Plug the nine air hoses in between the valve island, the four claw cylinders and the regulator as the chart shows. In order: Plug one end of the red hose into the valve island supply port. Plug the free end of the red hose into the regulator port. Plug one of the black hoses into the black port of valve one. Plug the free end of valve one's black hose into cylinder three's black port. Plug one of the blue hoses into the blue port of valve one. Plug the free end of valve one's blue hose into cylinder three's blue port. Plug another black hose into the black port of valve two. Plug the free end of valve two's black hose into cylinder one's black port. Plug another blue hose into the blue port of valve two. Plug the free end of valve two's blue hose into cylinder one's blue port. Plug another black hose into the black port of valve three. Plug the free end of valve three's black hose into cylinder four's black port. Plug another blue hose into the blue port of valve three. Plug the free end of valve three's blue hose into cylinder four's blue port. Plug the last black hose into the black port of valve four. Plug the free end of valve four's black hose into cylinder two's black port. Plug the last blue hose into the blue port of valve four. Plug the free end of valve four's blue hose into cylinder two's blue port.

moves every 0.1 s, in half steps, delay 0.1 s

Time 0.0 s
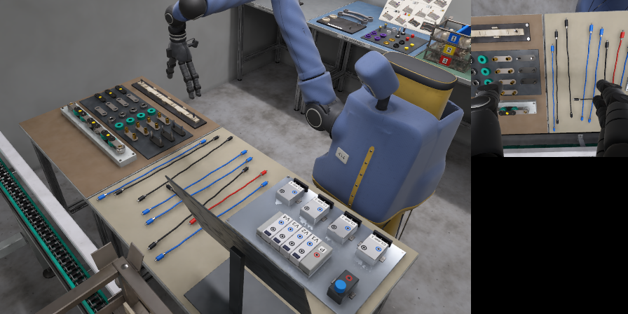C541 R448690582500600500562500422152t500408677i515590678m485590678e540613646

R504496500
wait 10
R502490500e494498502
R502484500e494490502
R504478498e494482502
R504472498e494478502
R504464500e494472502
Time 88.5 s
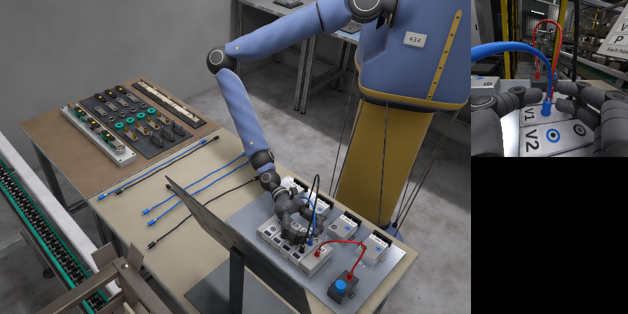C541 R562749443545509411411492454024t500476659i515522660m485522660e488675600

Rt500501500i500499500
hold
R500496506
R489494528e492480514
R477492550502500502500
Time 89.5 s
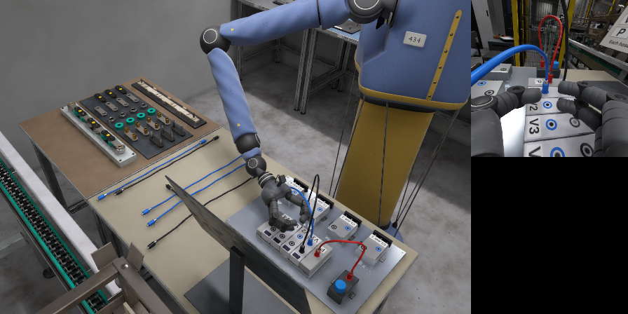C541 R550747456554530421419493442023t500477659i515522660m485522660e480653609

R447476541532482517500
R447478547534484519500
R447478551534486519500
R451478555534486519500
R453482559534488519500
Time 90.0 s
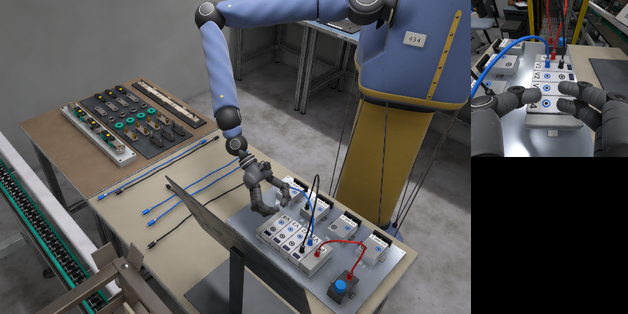C541 R535742470556559441428500431023t500477659i515522660m485522660e477635616

R457486563534490521500
R461486565534492521500
R467490569536494521500
R471494573536494523500
R476498576534496525500
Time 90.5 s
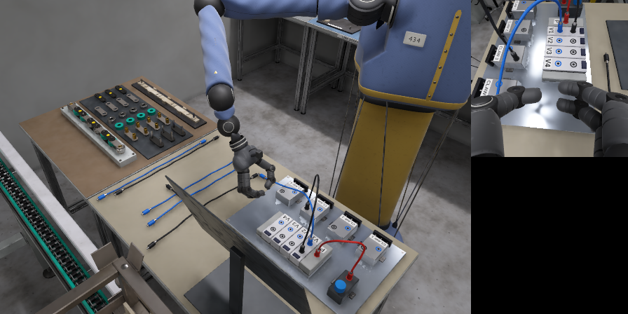C541 R524741490545582466431508428023t500477659i515522660m485522660e477626620

R482502578532498525500
R488508580532498525500
R494512584531498527500
R502516586529498529500
R508520588527500531500
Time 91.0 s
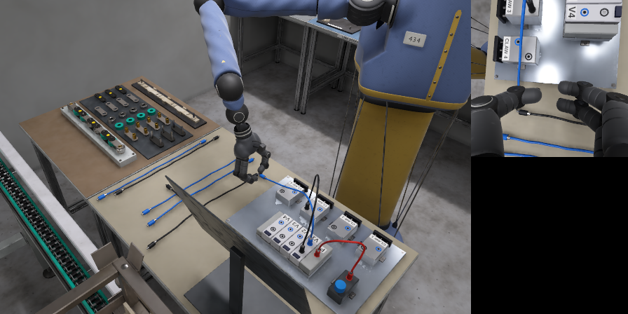C541 R520745513524597490429511431023t500477659i515522660m485522660e477625621

R514524588525500531500
R516524586521500530500e498512478
R517518570517498526500
R513508550512498520500
R509504528
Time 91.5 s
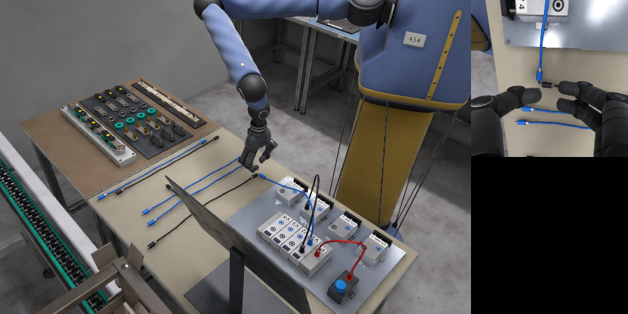C541 R523750533502600505427505432023t500477659i515522660m485522660e477627618

hold
hold
hold
R510508500498494500500
R516520500492486498500
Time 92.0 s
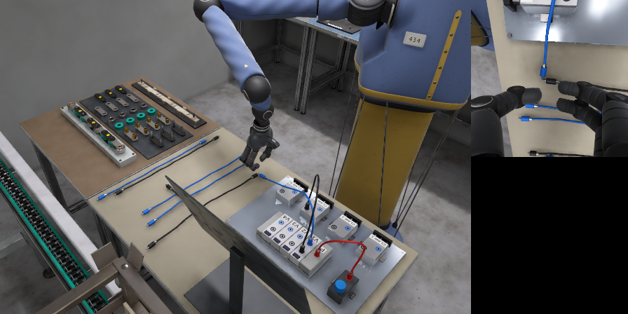C541 R524752535499600507428504431023t500477659i515522660m485522660e477628617

R522528498488480496500
R524532498486476494500
R526534497484476494500
R524536496484476494500
R520542498488480496500
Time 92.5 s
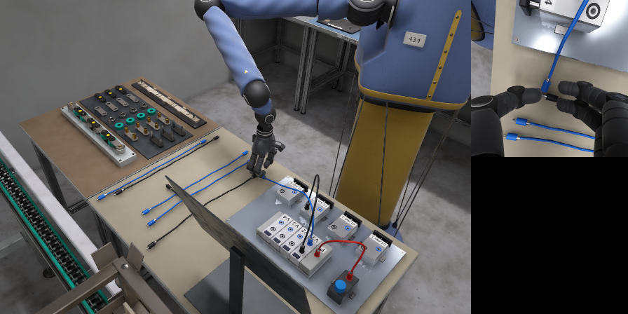C541 R530762534504600495445498417023t500477659i515522660m485522660e477628621

R516544496490488496500
R512538496494494498500
R506528500
R504514502
hold
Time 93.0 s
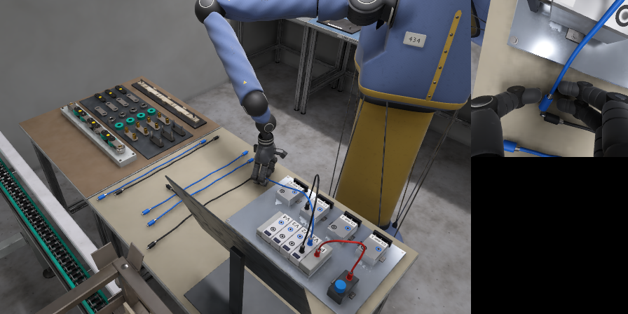C541 R532772533506600492450496413023t500477659i515522660m485522660e477631620

R502496500
hold
hold
hold
Rt500505500i500495500m500495500
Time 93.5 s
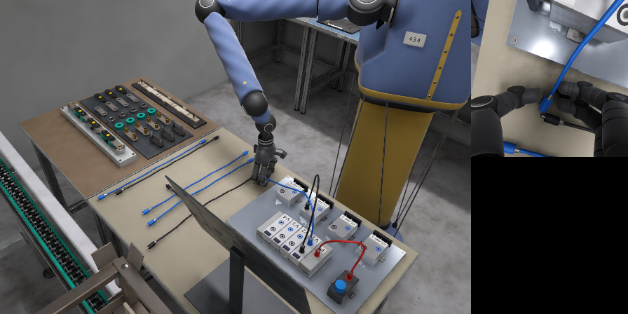C541 R532771533506599491450495414023t500477659i515522660m485522660e477631620

hold
Ri500495500m500495500
Rt500503500i500495500m500495500
Rt500498500i500495500m500495500
Ri500495500m500495500
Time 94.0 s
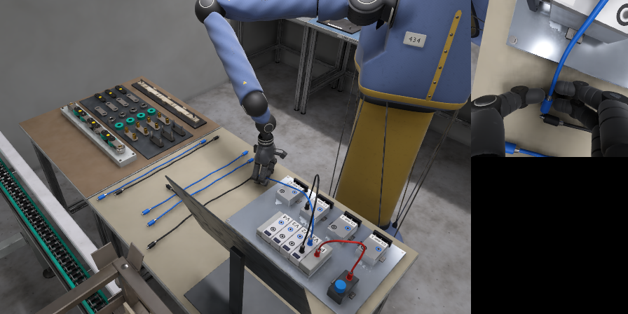C541 R532771533506599491450495414011t500481659i515515660m485515660e477631620

Ri500495500m500495500
Ri500495500m500495500
Ri500495500m500499500
Ri500495500
Ri500494499
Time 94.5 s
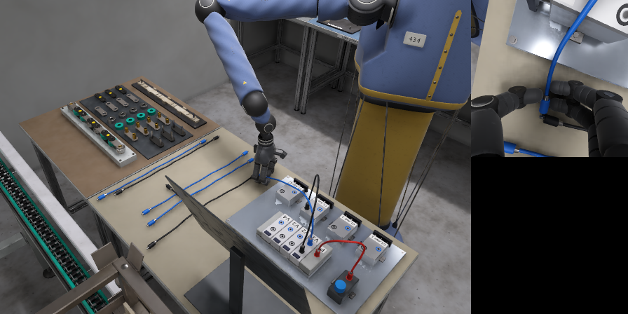C541 R532771533506599491450495414009t500478659i515508661m485511661e477631620

Rt500503499i500499499m500499499
Rt500509496i500496497m500493497
Rt500513494i500493495m500491495
hold
Rm500491496
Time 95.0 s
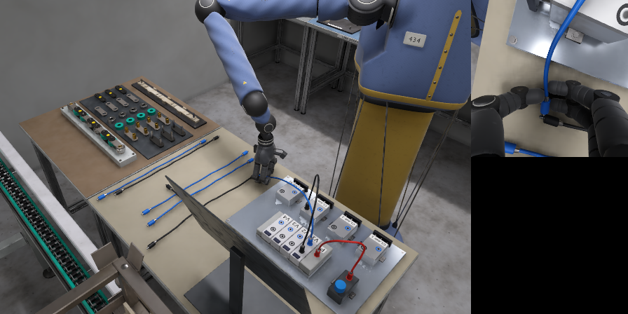C541 R532771533506599491450495414003t500482658i515505659m485510660e477631620

hold
Rt500510495
Ri500493497
hold
hold
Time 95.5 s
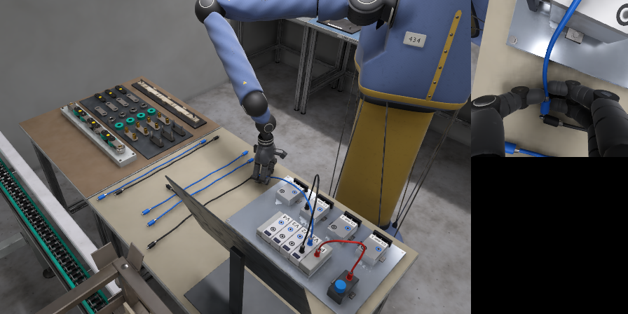C541 R532771533506599491450495414003t500482658i515505659m485510661e477631620

hold
hold
hold
hold
hold
hold
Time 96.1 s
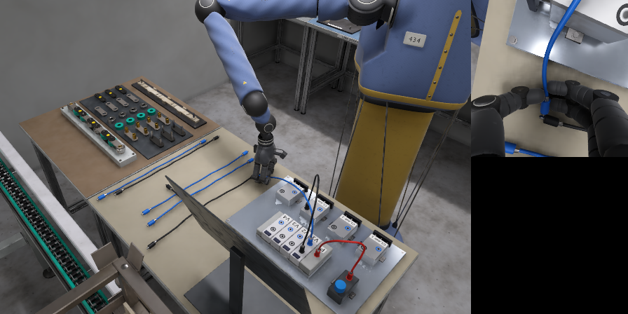C541 R532771533506599491450495414002t500482659i515505659m485510661e477631620

hold
hold
hold
hold
hold
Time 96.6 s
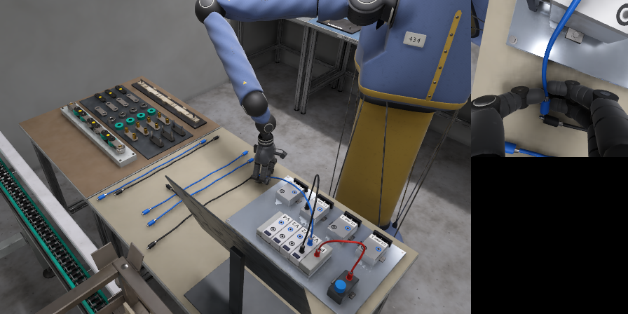C541 R532771533506599491450495414002t500482659i515504659m485510660e477631620

hold
hold
hold
hold
hold
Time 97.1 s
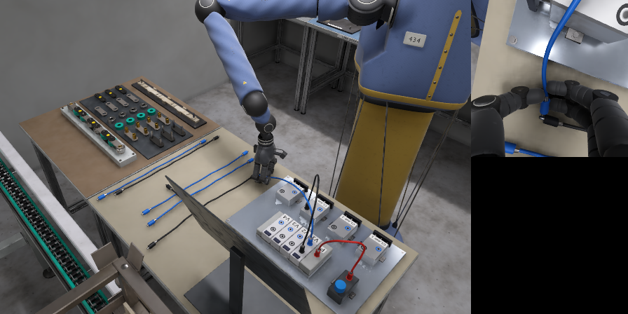C541 R532771533506599491450495414002t500482659i515504658m485509660e477631620

R502474502498500496500
R502454500498500492500t500511494m500491495
R504456500494498482500t500512494i500493497m500490495
R504470498491498470500
R504474494487500464500t500514492i500492496m500488494
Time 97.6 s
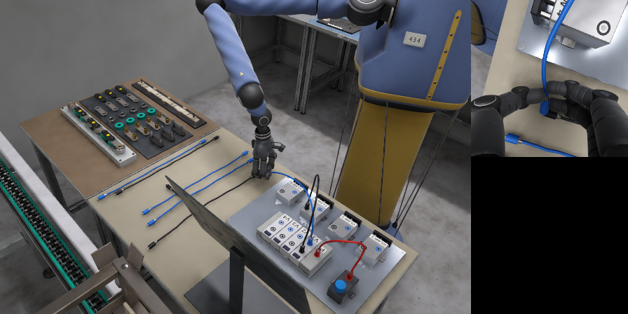C541 R532764532516598488450498413001t500483659i515503658m485509660e478625625

R504472490485500464500t500516491i500490495m500486493
R506470486483500464500t500518489i500488494m500485492
R510472484483502464500t500520487i500487492m500483490
R514474484481504466500t500522486i500485492m500482489
R516474484479504466500
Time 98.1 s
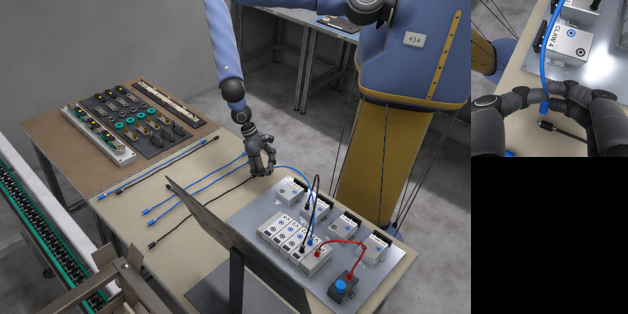C541 R535756528549583473449502414000t500484659i515503658m485509661e480615636

R516474482479506468500m500481489
R520476482479508468500t500522485
R522478480477510470500
R526478479475512471500
R528480477475516473500
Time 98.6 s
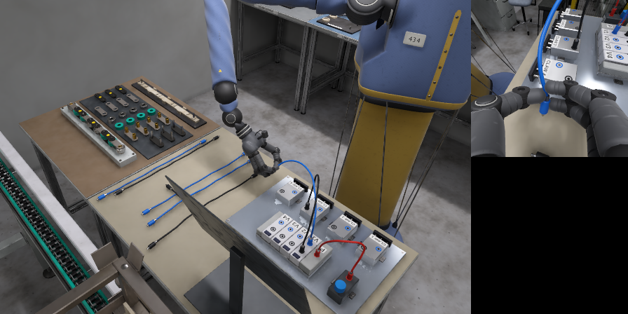C541 R541749522566560455443500418000t500483659i515502658m485509661e481614638

R528482477473518473500
R531484475472518475500
R535486475472520479500
R537488473472524483500
R537488473472526483500
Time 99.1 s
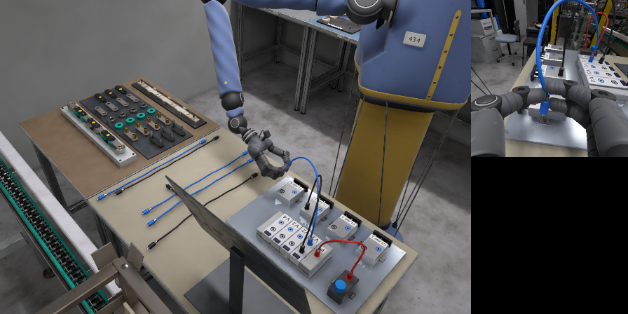C541 R548745513566533432430494429000t500483659i515502658m485509661e480621634

R539490475474528485500
R541492473476530488500
R541492471476534492500
R541494471478534494500e505586460
R541496471482536494500
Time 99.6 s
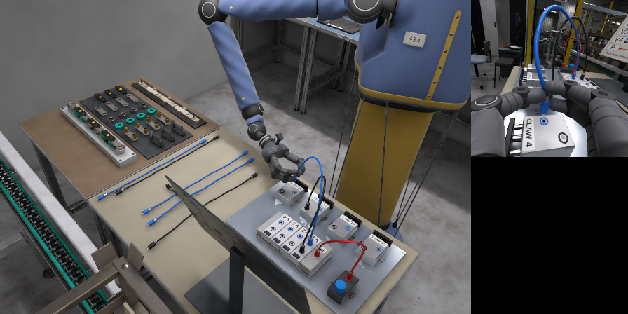C541 R558742505546510412413489453000t500483659i515502658m485509661e480639626

R539496467484538496500
R539498469486538496500
R539500471490538496500
R539502471494540498500
R537502469496542498500
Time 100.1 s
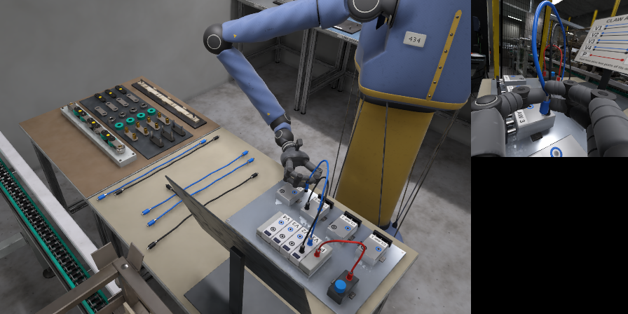C541 R566741495515500401402488486000t500483659i515502658m485509661e486666617

R535504469500540498500e556622479
R533506469502540498500e566624497
R531510469506540496500e580626512
R529512469508540494500e592626518
R525518470510536494500e596616516
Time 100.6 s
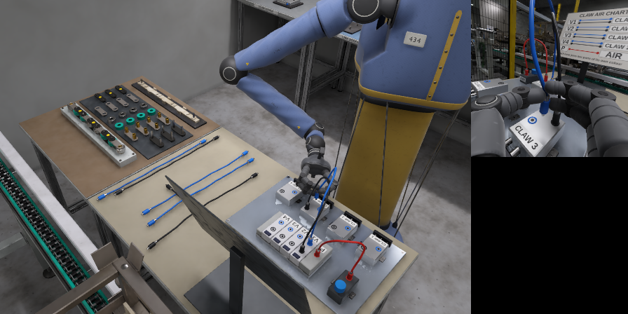C541 R572743487482502402402491517000t500483659i515502658m485509661e500692615

R519520472512532494500e590600512
R512514484508520496500e558560507
hold
R502500502t500521486i500487492m500481489
Rt500518489i500489494m500484491
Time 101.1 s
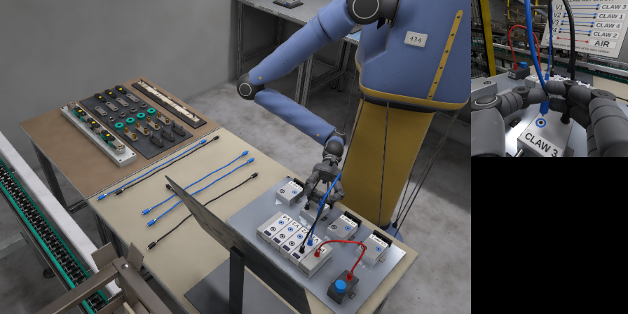C541 R575747482465509407406492534000t500483659i515502658m485509661e518713617

Rt500515492i500492496m500487493
Rt500512493i500494497m500489494
hold
R504498502
hold
hold
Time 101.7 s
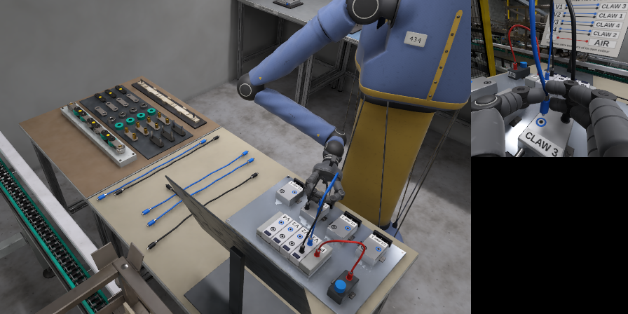C541 R575747482465509407406493534001t500483660i515502659m485509662e518713617

R504498500
hold
R504502502
R506510502502500504500e508504514
R508514502502500506500e514508520
R506514502e512506520
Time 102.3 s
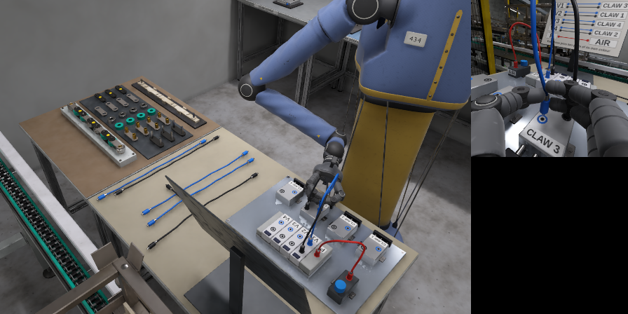C541 R576750482465509407407490534001t500483660i515503659m485509662e520715619

R502514502e508504520
R502512500e508504520
R502514502t500515491i500492495m500487492e508502520
R500518504t500517490i500490494m500485492e508502522
R500524506t500518488i500488493m500484490e510502522
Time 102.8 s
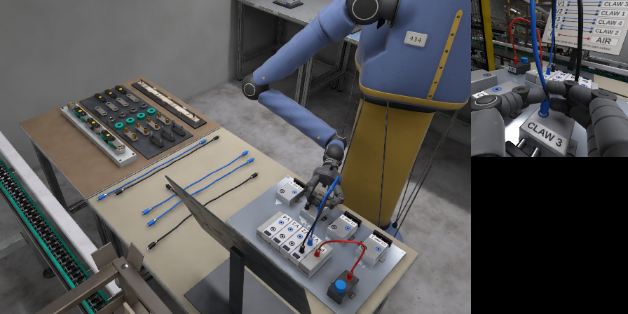C541 R576752482465509407407490534001t500483660i515503659m485509661e523717623

R498526506t500520487i500487492m500482489e510502524
R498524506t500522485i500486491m500481488e508500518
Rt500523485i500485491m500480488e502500512
hold
hold
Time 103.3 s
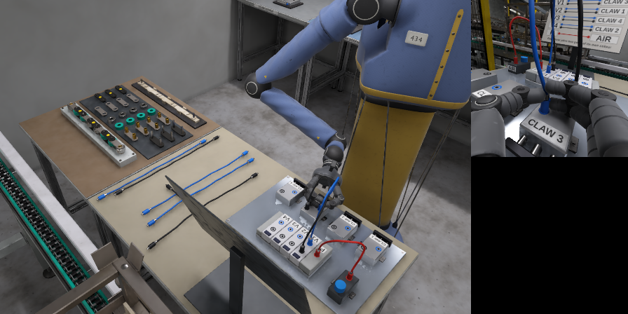C541 R576754483465509407407491535000t500483660i515502659m485509661e526718627

hold
R502508502e508502518
R504496500e515504530
R504494500e512502522
hold
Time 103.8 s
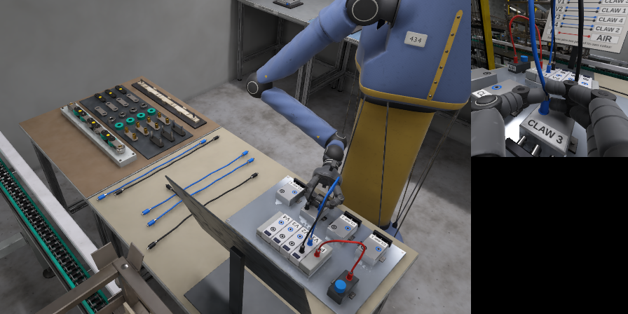C541 R576753483465510407407490534000t500483660i515502659m485509661e528719631

Rt500521486i500486492m500481489
Rt500518488i500489493m500484490
Rt500516490i500490495m500486492
Rt500511493i500497497m500492494
Rt500502496i500510500m500503497
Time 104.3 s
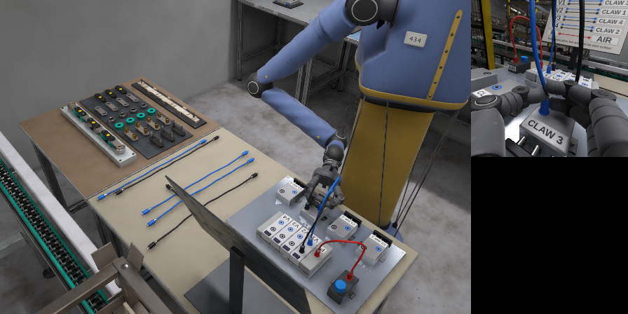C541 R576753483465509407407490534000t500483660i515502659m485509662e529719632

Rt500495498i500518501m500511498
Rt500494499i500517501m500512499
Rt500494500i500513501m500511500
Rt500497500i500505500m500504500
Rt500499500i500501500m500501500
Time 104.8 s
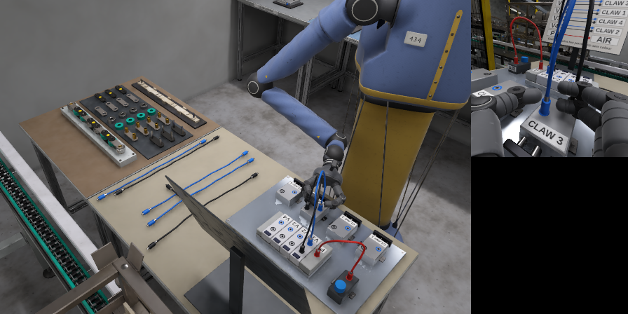C541 R576753483465509407407490534024t500476658i515523660m485523660e529719631

hold
hold
R504496506
R511494528t500501500e507496532
R517494548500498500500e503486548
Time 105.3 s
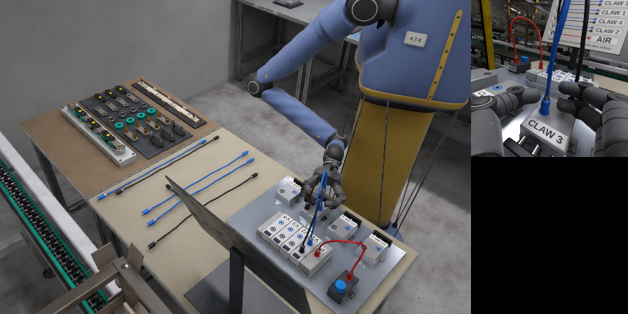C541 R577753485465509407407490534023t500476658i515522660m485522660e530719634

R509490552500486502500
R491488542502474504500
R469490527504470504500
R456490515506472504500
R448488509508472504500
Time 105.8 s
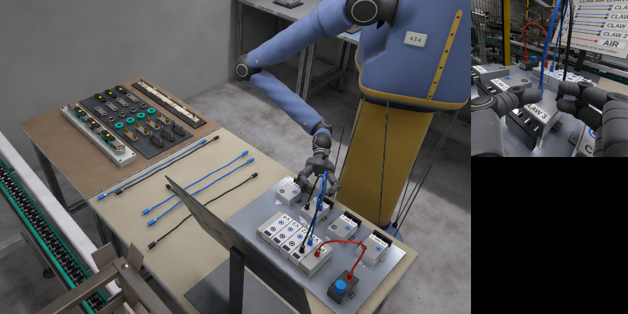C541 R572750495484512402402487515023t500477658i515522660m485522660e510696640

R444486505508470504500
R440484503510470506500
R432486503512470506500
R426486500512470506500
R422488496514468508500
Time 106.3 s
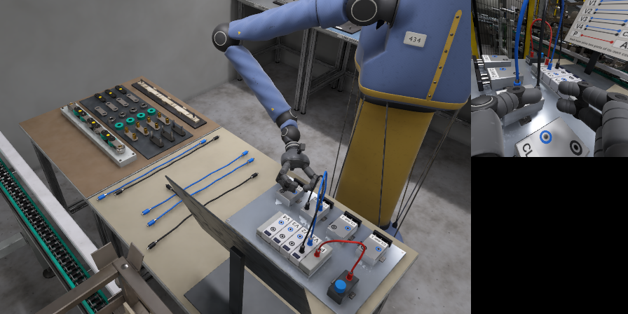C541 R555748495510521403403482486023t500477658i515522660m485522660e488659637

R418490494516468512500
R418488490518468512500
R420488488518468514500
R420492488518468516500
R422492486518470516500
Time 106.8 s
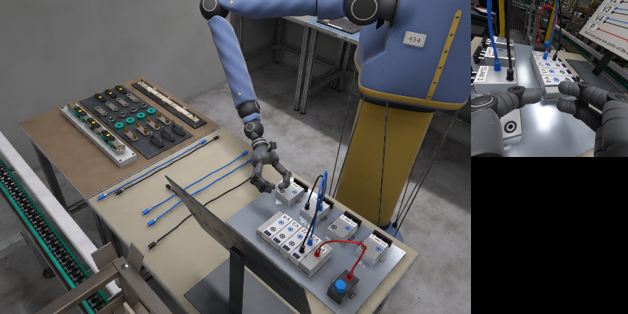C541 R533746493533537414414475456023t500477658i515522660m485522660e480629633

R426494484516470516500
R428494483516470518500
R430494481516470520500
R432494481516472520500
R434496479514472522500
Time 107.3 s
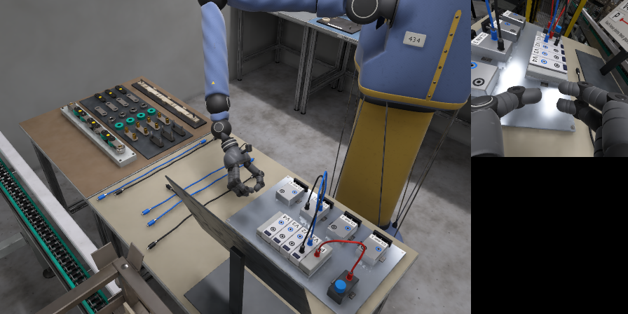C541 R513746489547555431434470431023t500477658i515522660m485522660e479623631

R436496479514472522500
R438498477514472522500
R441498475512472524500
R444498475510472524500
R446500475509472526500e495556436
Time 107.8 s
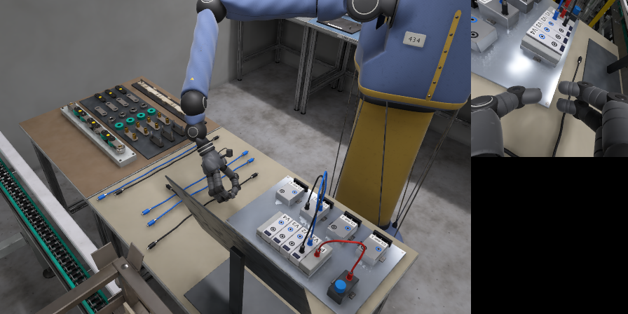C541 R495747483549571450461466414023t500477658i515522660m485522660e479635623

R447500473509472526500
R445500471509470528500
R451500471509470526500
R453500471507472526500
R453500469505472528500
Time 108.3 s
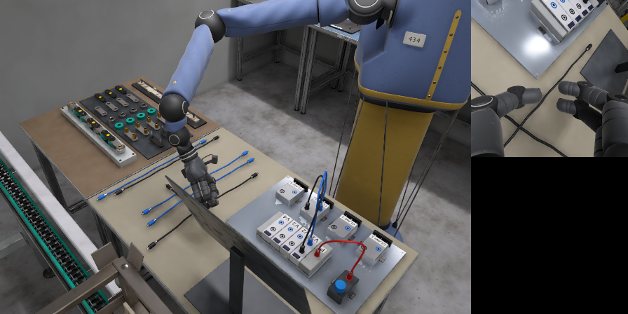C541 R481747477543583466490467406023t500477658i515522660m485522660e478643609

R453502471505472528500
R453502469505472526500
R455502467503472526500
R455502465503472528500
R455502467503470528500e505498428
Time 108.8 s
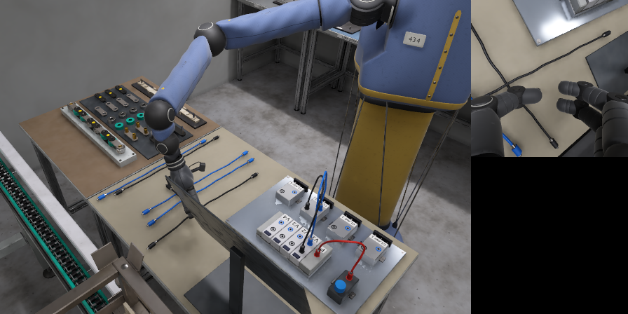C541 R465749469528594480525472407023t500477658i515522660m485522660e479648586

R455500465501470528500e501482430
R453498463499470526500e501472432
R453498461499470526500e503472432
R449500461501470526500e509482432
R447500459502470524500e513494428
